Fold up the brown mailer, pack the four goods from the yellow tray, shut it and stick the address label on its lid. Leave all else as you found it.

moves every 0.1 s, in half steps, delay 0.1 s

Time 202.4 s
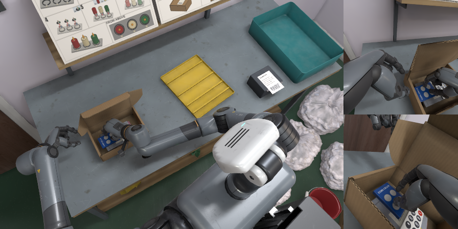C563 R440780370470595506427473562011t516526625i525561625m506544575r487540567e562739368 L411757350557580520541494409019t517479624i526429625m506456575r487460567e437718239

R561452503497500494500t501498499 L528516439511550535500t500497500i500503500
R576456504494498494500t501506499e563492533 L543514458509538534500t500494500i499508500
R584460505491494495500t501509499 L556516479508526530500i499510500
R591466504490492496500 L572518503506512528500t500494500i500505500
R595470505489488497500t501503500 L581518522506500525500t500495500i500504500
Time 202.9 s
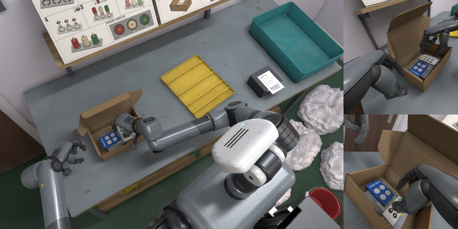C563 R455769370473596502424478562017t516522624i525567625m506544575r487540567e575738374 L419761338537592510507508401012t517474624i525435625m506456575r487460567e441717230

R596474512487486499500 L584518539509492522500t500499500
R598478522484486499500e608456529 L579518553509488520500t500495498i499507498m500500499r500500499e530548509
R594484537480488500500e610438530 L562524568509486517500t500498500i500501500m500500501r500499500
R586486549477488501500 L541530578510484512500t500498500i500499500r500499500
R575484561475492503500 L523540577510486510500m500500501r500500501
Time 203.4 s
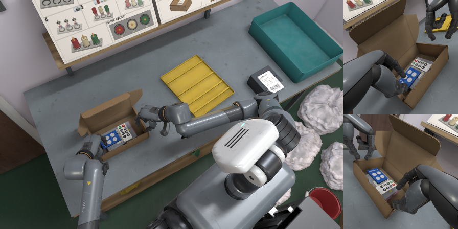C563 R484763376474595484417486554014t517525624i525567625m506544575r487540567e609724382 L440767352515597520512518402003t517468623i525441624m506456575r487460566e449730233

R561482569473498505500 L510548568509490508500
R537480577472508506500 L498556554509494505500
R512476583473520508500 L490560540509498503500
R489472589473530508500 L489554526507498501500
R474470591472536506500 L493540510
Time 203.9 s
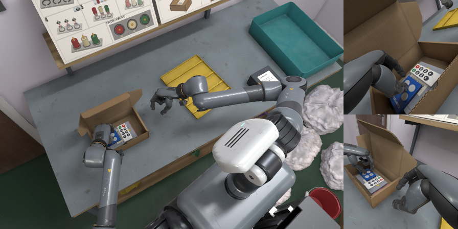C563 R494756395466587464422495563014t517525624i525567625m506544575r487540567e619710386 L441781368509596528517526405004t517468624i525439625m506456575r487460567e456740244

R467468593470540508500e468508513 L497526500501500501500
R467474584473538508500e468512511 Lt499504501
R477486556485524505500 Lt498507502
L499520499t498510502
R497500503 Lt497511503
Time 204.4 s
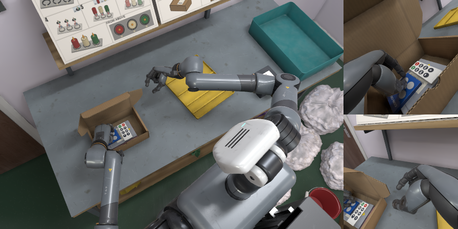C563 R486749414449575458443507582014t517525624i525567625m506544575r487540567e612712388 L441783369508595530517529406000t519462622i525439625m506456575r487460567e456740244

Lt497513503
Lt497514503
Lt497515503
Lt497516503
R496502502 Lt497517503
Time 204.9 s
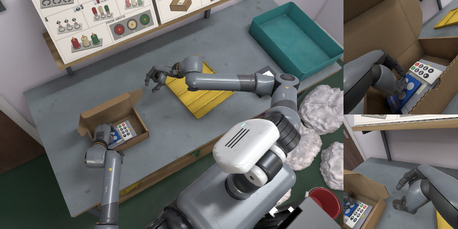C563 R487749414449576459443506582014t517525624i525567625m506544575r487540567e612712388 L441782369508595531517529406000t518463622i525439625m506456575r487460567e456740245

Lt496518503
Lt496519503
R499502501 Lt496519503
Lt496520503
R486506495499506499500t500501500i500499500 Lt497521503
R464514482496518499500t500506499i499494499m500500499r500500499
